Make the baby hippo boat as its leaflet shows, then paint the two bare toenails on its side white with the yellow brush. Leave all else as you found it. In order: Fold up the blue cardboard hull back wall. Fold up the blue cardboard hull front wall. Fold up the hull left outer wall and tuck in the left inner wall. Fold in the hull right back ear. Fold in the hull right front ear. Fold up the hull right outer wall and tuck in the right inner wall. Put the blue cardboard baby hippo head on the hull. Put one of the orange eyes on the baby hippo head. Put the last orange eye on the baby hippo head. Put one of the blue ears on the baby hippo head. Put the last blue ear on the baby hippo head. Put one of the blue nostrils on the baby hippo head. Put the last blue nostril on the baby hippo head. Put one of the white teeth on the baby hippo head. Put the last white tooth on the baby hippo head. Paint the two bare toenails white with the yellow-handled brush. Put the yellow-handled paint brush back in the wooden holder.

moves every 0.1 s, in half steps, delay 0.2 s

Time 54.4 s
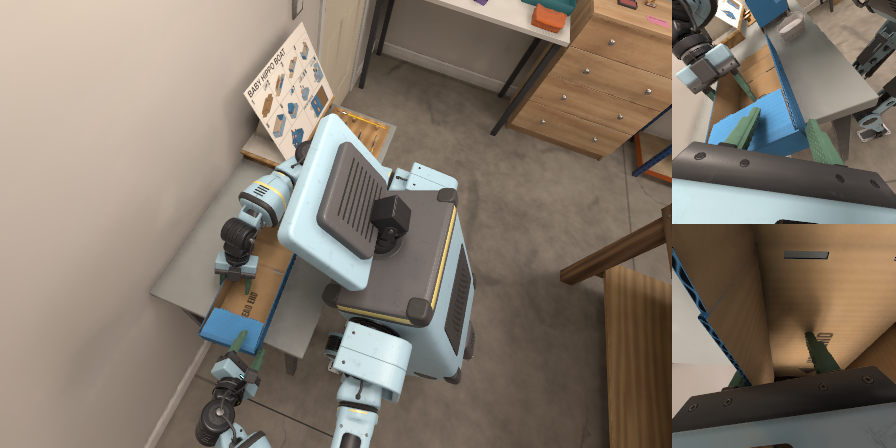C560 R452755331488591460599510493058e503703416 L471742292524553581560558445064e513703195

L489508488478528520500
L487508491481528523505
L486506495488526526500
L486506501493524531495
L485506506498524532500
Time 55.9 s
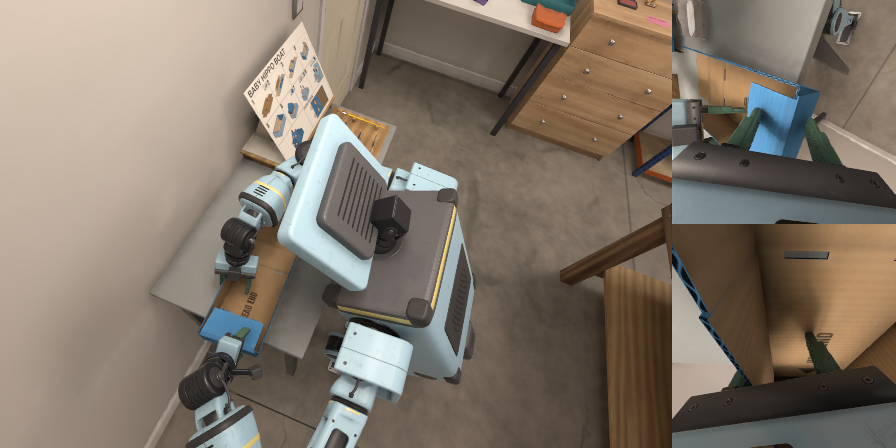C560 R452755331488591460599510493058e503703416 L464744292521584551476555420060e497706202

L503514495460510487494e438500549
L502514493459508485500e442502550
L502516491459506485494
L500516492458504488500
L502516491458502488494
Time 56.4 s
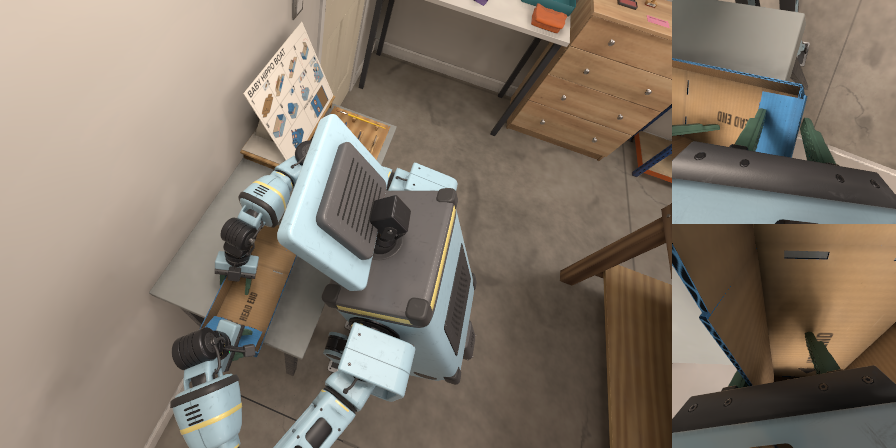C560 R452755331488591460599510493058e503703416 L465746291535592517472528408049e480707214

L500514492458500488500
L500512490462500489492e466496546
L498506482483500490500e489492515
L495500479502500493490
R500528500500498502500 L495498479505500497490
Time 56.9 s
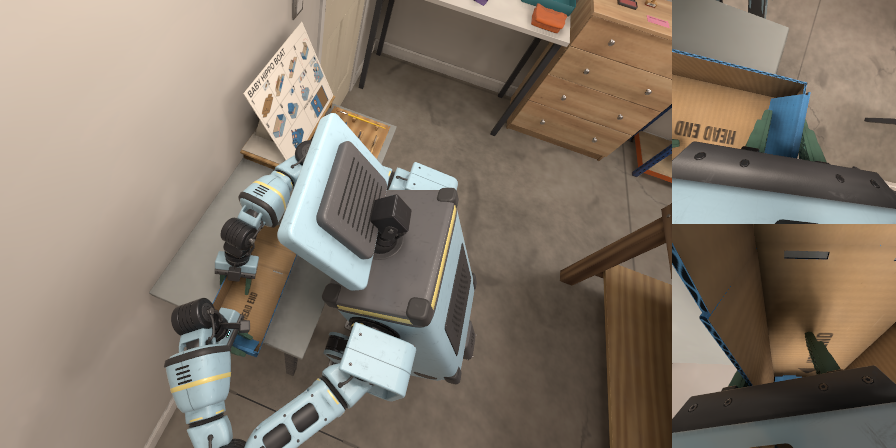C560 R452755331488591460599510493058e503702416 L466749289545588483471496404032e469707227

L494498485500500498490
L497500488498500499477
L498500492
hold
hold
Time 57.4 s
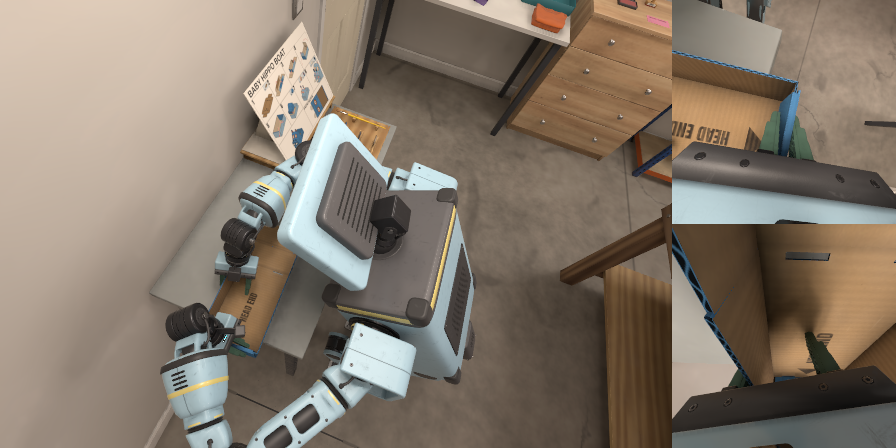C560 R452755331488591460599510493058e503702416 L465749287548587487471501404009e471707225

hold
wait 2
L498498499500500500509
hold
L498500499
L498508499
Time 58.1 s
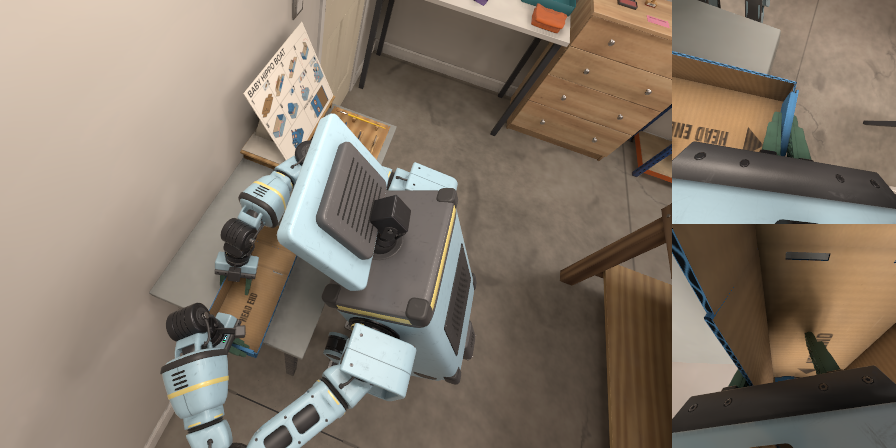C560 R452755331488591460599510494058e503702416 L465749287547587486471500404009e471707225

L498520499
L498530499
L498534499
L500536500
L500536498
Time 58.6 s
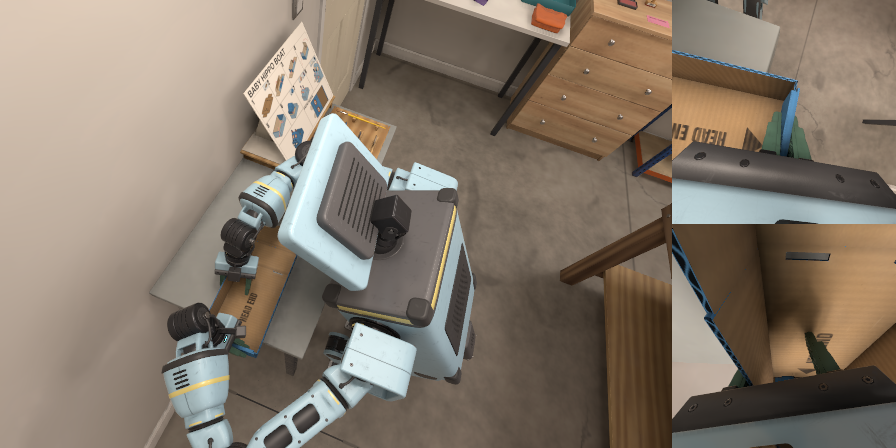C560 R452755331488591460599510494058e503703416 L465752287547587485471500404009e471708225

L501532498
hold
L505524497497498486500
hold
R499526502499498502518 L505522497497498486490
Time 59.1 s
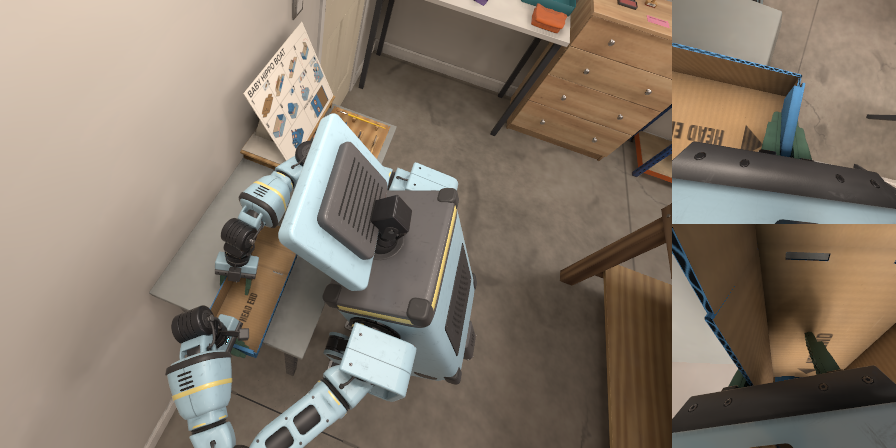C560 R452755331488591460599510494057e503703416 L464754287542590487470500404009e471709224

R499514502 L505512497
R500498502 L505502497
R508462500 L505500497
R504418501500498500500
R502394501
R501402504500502498460
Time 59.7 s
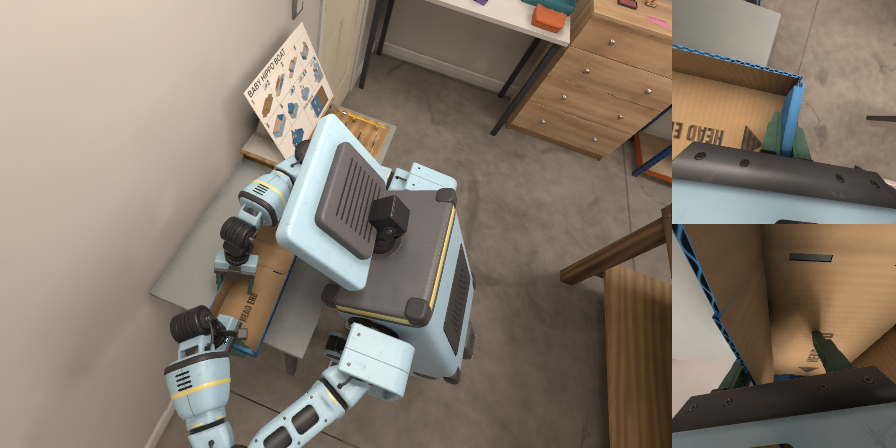C560 R452752331488591460599511494075e503701417 L464753287545589487471501404009e471709224

R498432525498516492460
R496464550498534484460
R495488569497546480460
R494498576496552476460e523488550
R495504580496554476471
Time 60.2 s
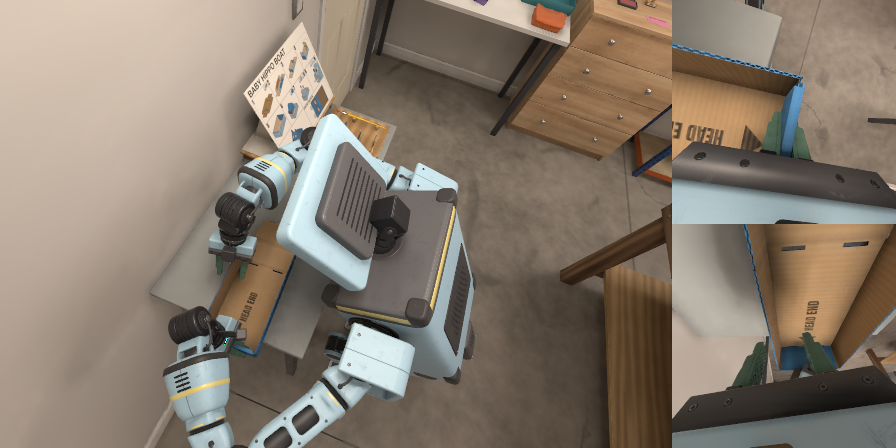C560 R452731337488591460598505481044e505690419 L465753287545588488471501404009e471709224

R495504580496556476500
R495504580496554476500
R495506580496554474500
R496514573496552476500
R495526563497544480500
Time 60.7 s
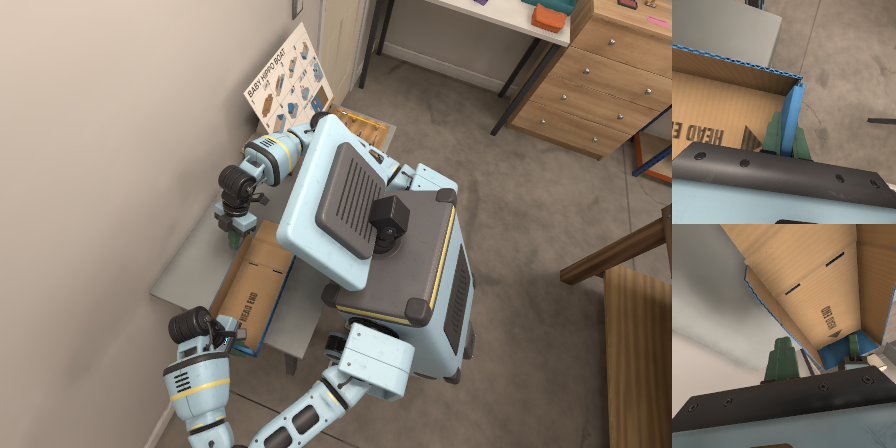C560 R451731360488592463572482433000e513688435 L465753287545588488471501404009e471709224

R497556538499526488500
R501580514
R529566493e509522520
R557536480500500500500e518500524
R570510458
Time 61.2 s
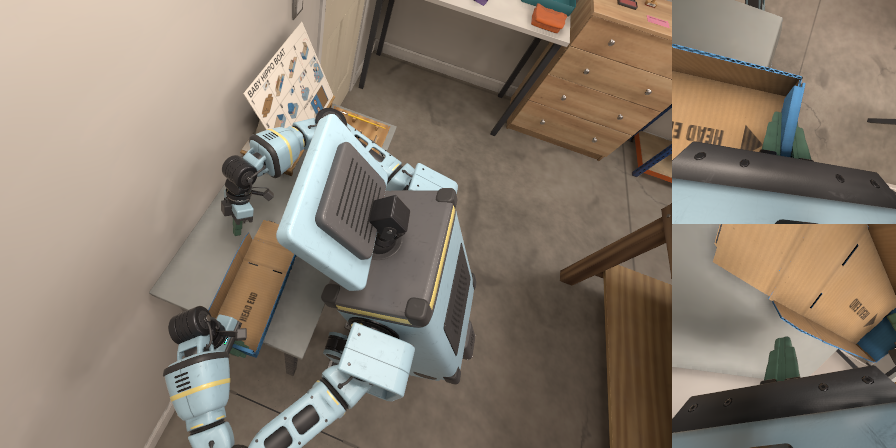C560 R450742371489593464549474417000e515693440 L465753287545588488471501404009e471709224

R564502434
R534498413
R499500405
R457502418
R433504438
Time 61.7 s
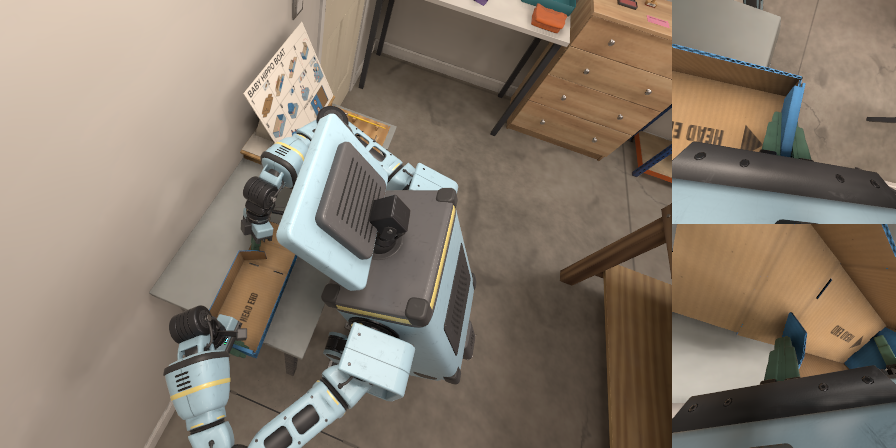C560 R464746358489593464549474417000e516691440 L465753287545588487470501405009e471709224

R450502467
R483494490
R510456498
R528420495
R550424502e524446523
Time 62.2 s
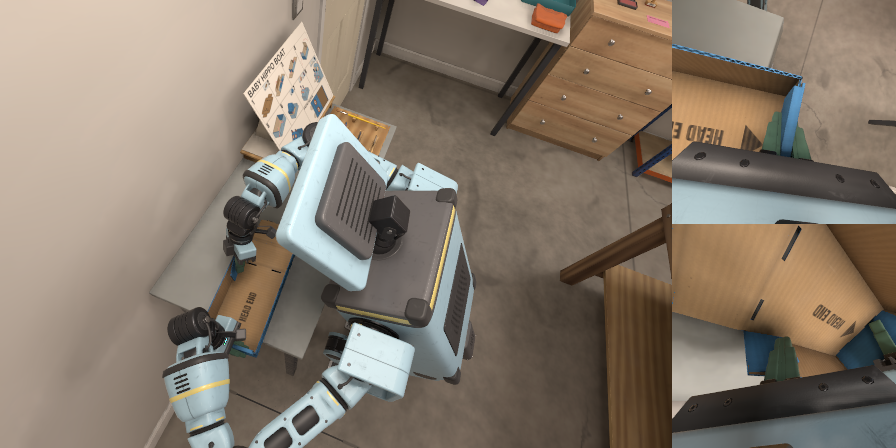C560 R455746344490593464549474417000e507693425 L465753287546588489472502404009e472709224

R571452513
R589478525
R600494530
R605502533
R605504533
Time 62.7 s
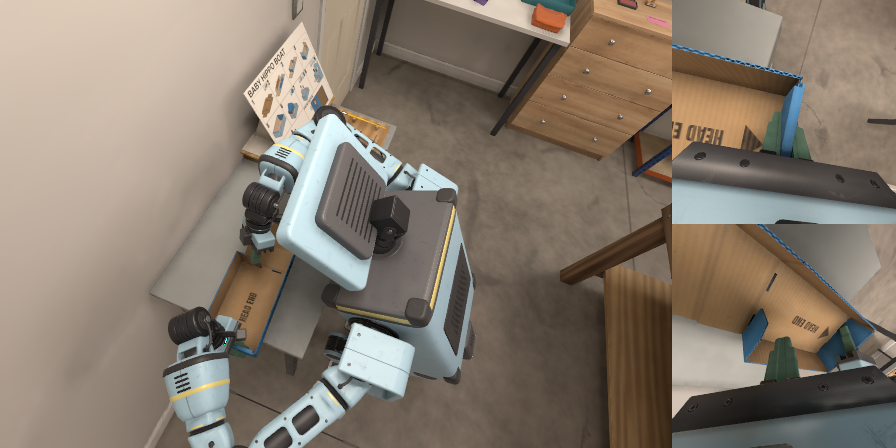C560 R470731346489593464549474417000e514682433 L464753287545588488472501404009e472709224

R603508532
R594514528e543490541
R563544519
R528574512
R486574512
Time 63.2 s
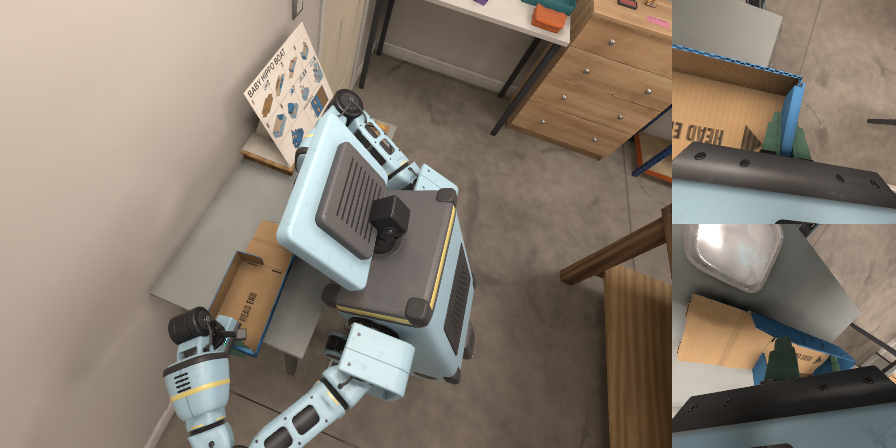C560 R497733355488593464549474417000e526679448 L464753287545588488472501404009e472709224

R452552514
R423524505 L504504499
R408504486
R418496453e450496440
R443496421
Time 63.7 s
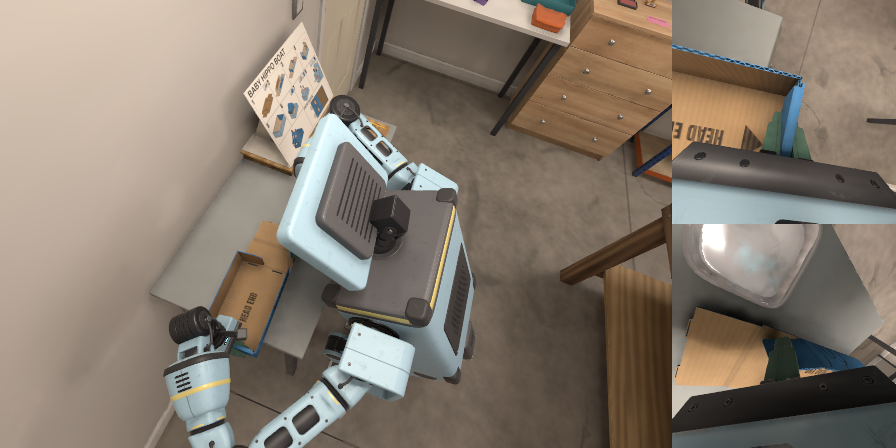C560 R492747358490593464549473417000e524688449 L465753287545588487472500404009e472709224

R487500406
R520504408
R523502443
R507494480
R488458503
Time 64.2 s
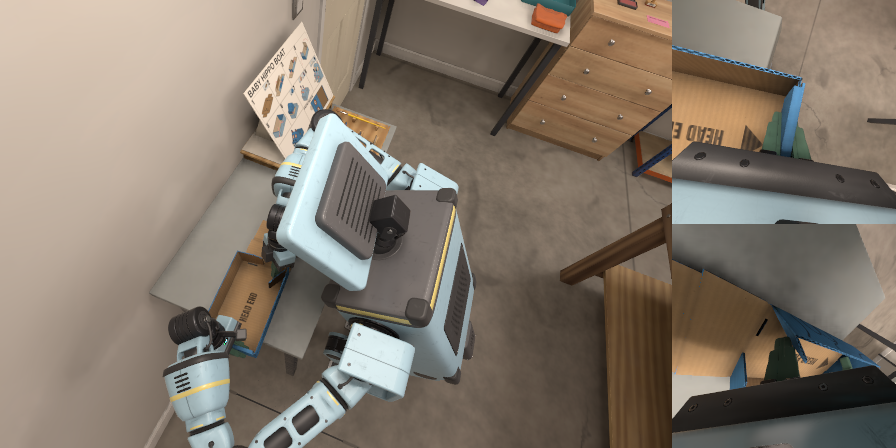C560 R482747339490593464549474417000e511687431 L465753287545588488471501404009e472709224

R478424512
R479428532495508497500
R485454553490516492500
R489484579487524489500e543512574
R495504594482528486500e557522587
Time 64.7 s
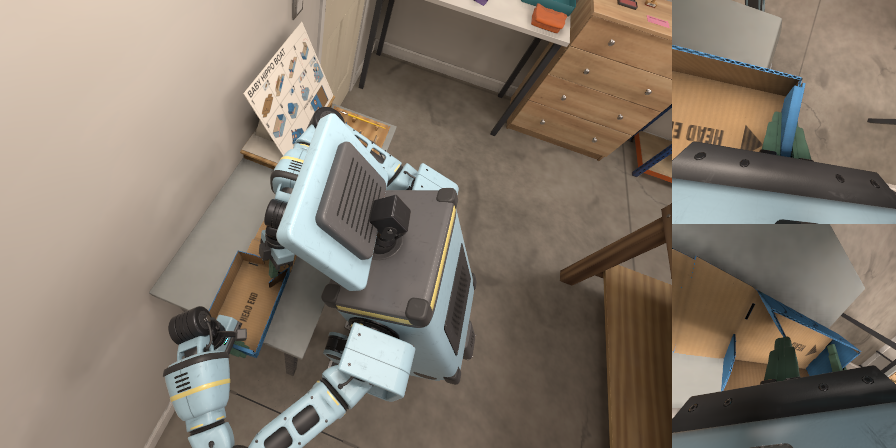C560 R479734340489592462545471416000e515683435 L465753287545588488471502404009e472709224

R498512599482532484500e567534593
R499514601482532484500e571538585
R499514601482532486500
R499514601482532486500
R498514599480532485500 L501508498504500491500
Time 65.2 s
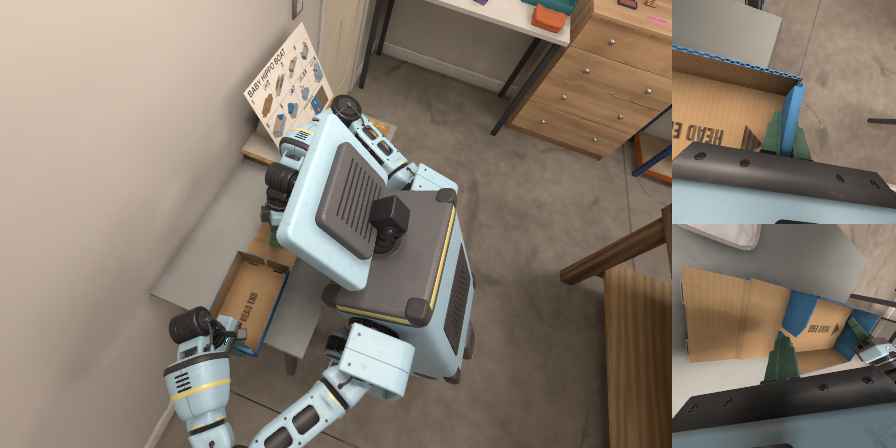C560 R478734363489587452519454413000e528689453 L465753287545588488471501404009e472709224

R498512599480532485500 L501512498512500489500
R499512601482532486500 L501514496515500486500
R499512595484528487500 L501512496513500486500e510504489
R498508558489518490500 L501510498506500490500e505500495
R497502519
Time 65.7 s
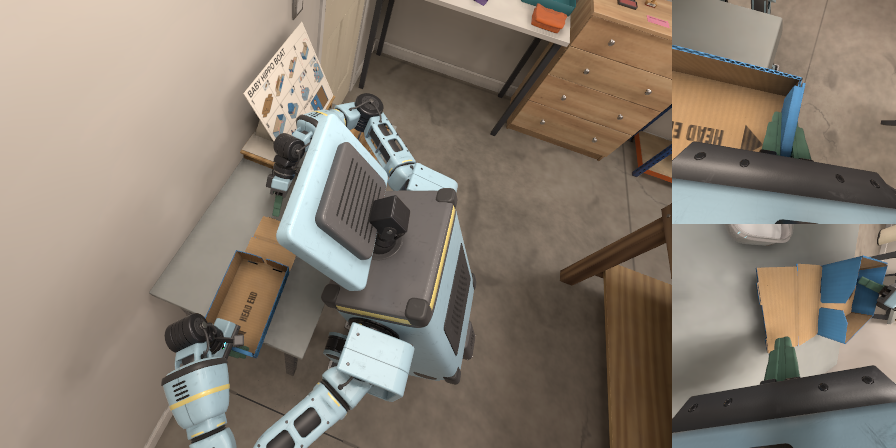C560 R478738390483579441486439422000e549699469 L465754287549587496471511405009e474710221

L501506498497500495500
hold
L504506499
hold
R499514496
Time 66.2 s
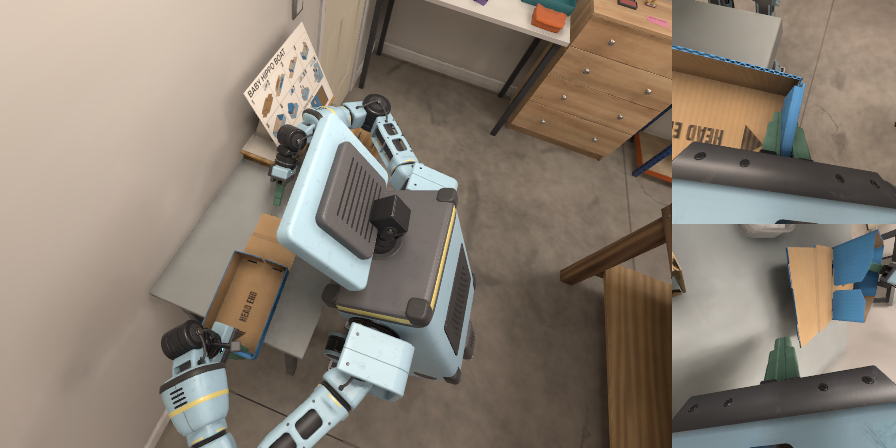C560 R478739398482577438478436427000e555701471 L464755286550586500471517406009e475709220

R496534493
R496550491
R495556489
R494550485
R493540479
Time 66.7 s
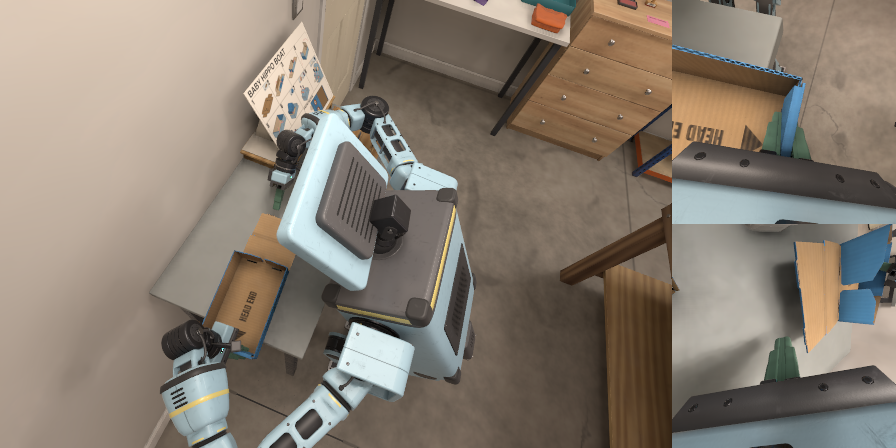C560 R478745397482577438478436427000e554703471 L465755286550587500471517406009e475709220

R490526468e477502491
R487512456e468494487
R486488454 L501504498493500496500
R489460464 L502500500487500497500e489496513
R490444469 L504498499483500498500
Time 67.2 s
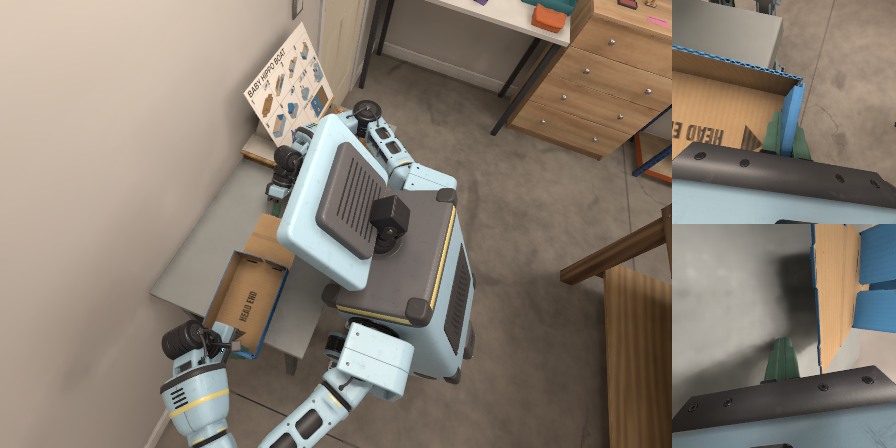C560 R476754389482577438478436427000e548706468 L465755286550587500472517406009e475710220

R490450468 L504500499484500500500
R490462461 L504500499484500500500
R487466456 L504500499482500501500
R489470455 L504502499485500500500
R492470459
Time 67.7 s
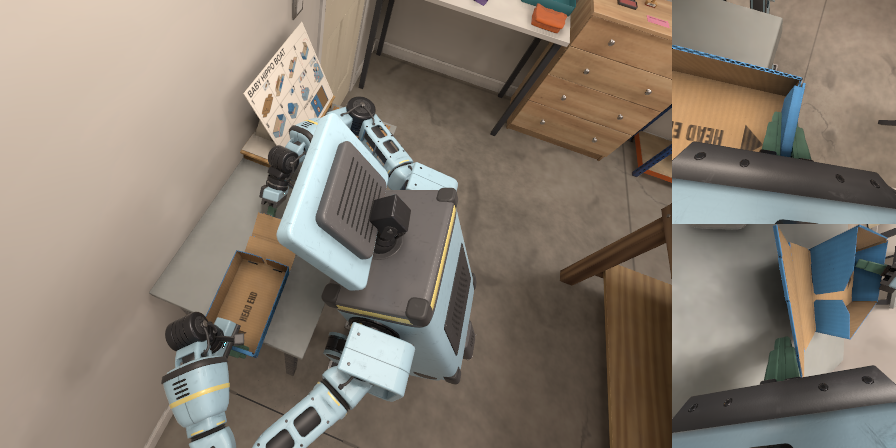C560 R473743380482577439478436427000e541699464 L465754287547588492471507404009e473709222

R495472462498500500500
R499478463
R504484466494500501510
R508492467490500502507 L504504499494498493500
R511498468488500503521
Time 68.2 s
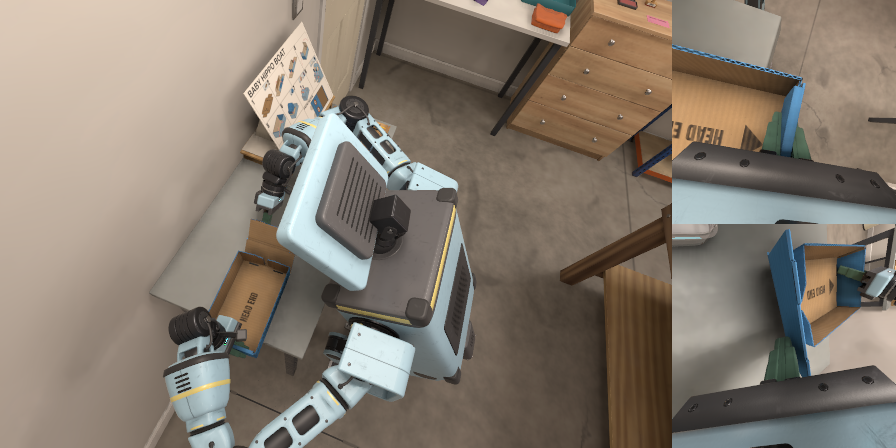C560 R471735369481576438478435427000e534695459 L465753287545588488471502404009e472708224

R511504468487500505500
R508508467485500506531
R508512467483500504500
R501514463484500504521
R492518459486500503500
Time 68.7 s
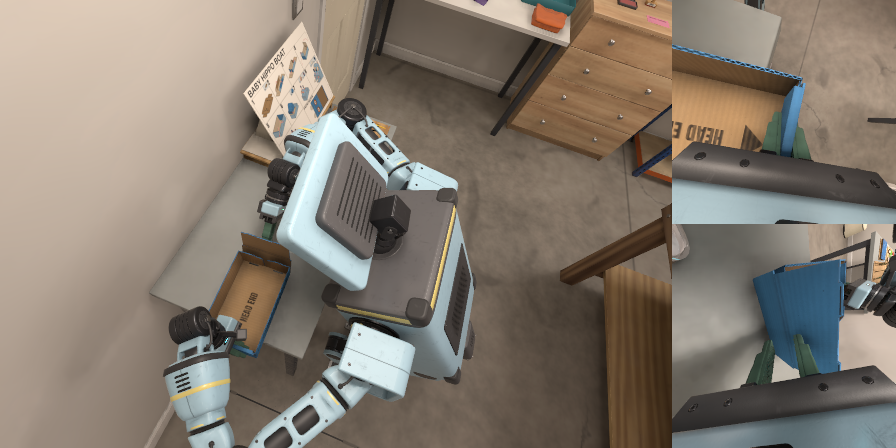C560 R473735360478568430480427434035e533698459 L465753287545588487471501404009e472708224

R485518458498498500515
R487520464516500496500
R486520470528504495497
R483522482535508499500
R480520493538512505500e468422446
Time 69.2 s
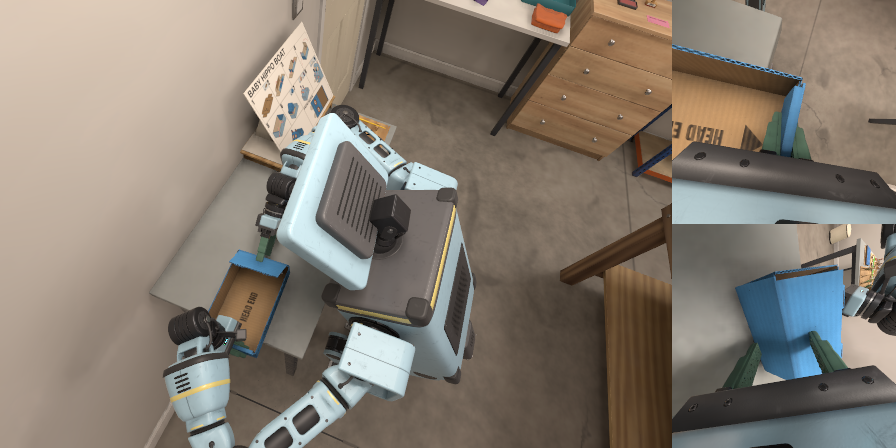C560 R472739350478565427481424438068e527700454 L465753287545588488471502404009e472708224

R479516499541514506497
R480516503541514508496
R481514505541514508500
R483514506541512506494
R485514508541508506500
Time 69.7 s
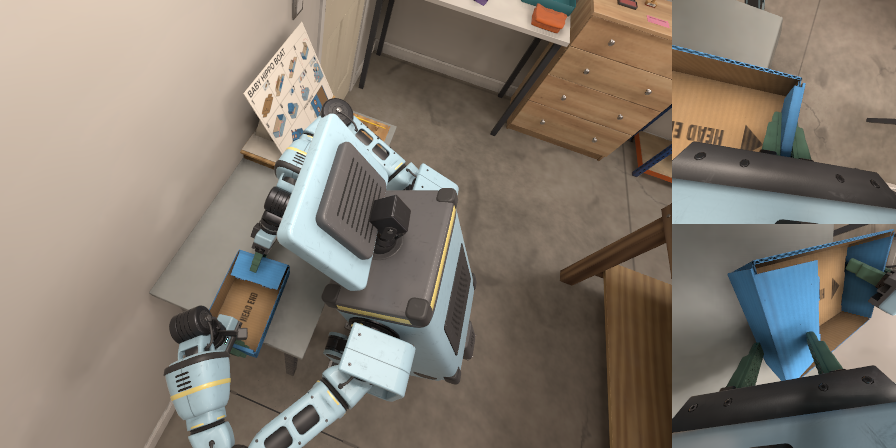C560 R467743348469584456476448418061e518682440 L465753287545588487471501404009e471709224

R485514508541506508494
R484514510541506508500
R486514510541504506493
R488516509543502506500
R488514511543500506494
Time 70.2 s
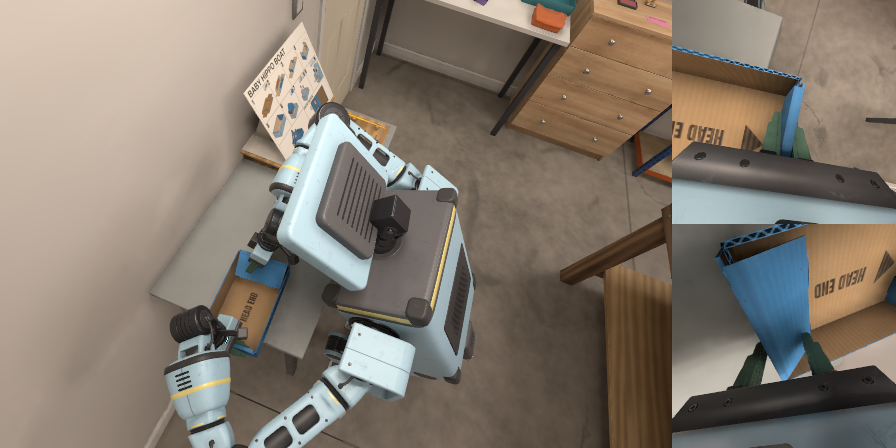C560 R463746350460591492472479406050e513671422 L465753287544589487471500404009e471709224

R488512511542500504500
R491508515524502506493
R498500517494502508500
R502496518479500507470
R502498516
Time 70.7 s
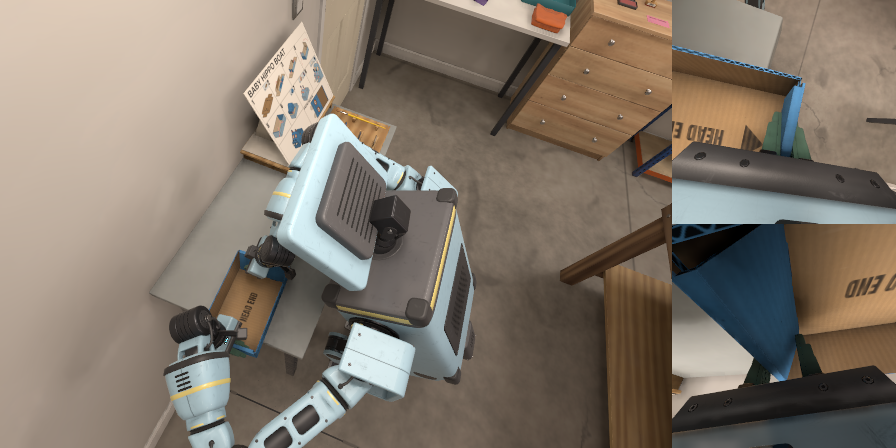C560 R461748353455587523471510405031e510667405 L465753287545589487471501404009e471709224

hold
hold
L502506491
hold
hold
